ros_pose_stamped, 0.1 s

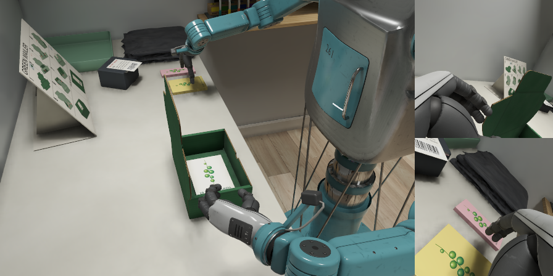R 415 -504 63, 0 -1 -100, 5 -100 1, 96, tips 15 -17 120, 21 110 122, 4 110 123. L 490 258 221, -24 -89 -38, -95 29 -8, 31, tips 15 -24 124, 21 -69 125, 4 -70 125. Base. Camera 640 700 722, -19 -76 -62, -97 25 -1
right_pose: {position: {x: 0.4154, y: -0.5038, z: 0.0633}, orientation: {x: 1.000, y: 0.023, z: 0.000, w: 0.005}}
right_gripper: {position: 0.0960}
right_thumb: {thumb_x: 0.0152, thumb_y: -0.0168, thumb_z: 0.1204}
right_index: {index_x: 0.0213, index_y: 0.1095, index_z: 0.1218}
right_middle: {middle_x: 0.0041, middle_y: 0.1102, middle_z: 0.1231}
left_pose: {position: {x: 0.4903, y: 0.2580, z: 0.2213}, orientation: {x: 0.474, y: -0.682, z: 0.357, w: 0.426}}
left_gripper: {position: 0.0307}
left_thumb: {thumb_x: 0.0148, thumb_y: -0.0240, thumb_z: 0.1243}
left_index: {index_x: 0.0211, index_y: -0.0695, index_z: 0.1250}
left_middle: {middle_x: 0.0042, middle_y: -0.0700, middle_z: 0.1253}
base: {forward: 0.0000, left: 0.0000, turn_left: 0.000}

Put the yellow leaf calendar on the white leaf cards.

right_pose: {position: {x: 0.4155, y: -0.5089, z: 0.0243}, orientation: {x: 1.000, y: 0.016, z: 0.003, w: 0.008}}
right_thumb: {thumb_x: 0.0154, thumb_y: -0.0176, thumb_z: 0.1206}
right_middle: {middle_x: 0.0041, middle_y: 0.1108, middle_z: 0.1224}
left_pose: {position: {x: 0.4903, y: 0.2581, z: 0.2213}, orientation: {x: 0.474, y: -0.682, z: 0.357, w: 0.427}}
left_gripper: {position: 0.0311}
left_thumb: {thumb_x: 0.0149, thumb_y: -0.0236, thumb_z: 0.1244}
left_middle: {middle_x: 0.0042, middle_y: -0.0702, middle_z: 0.1254}
base: {forward: -0.0002, left: 0.0000, turn_left: 0.000}
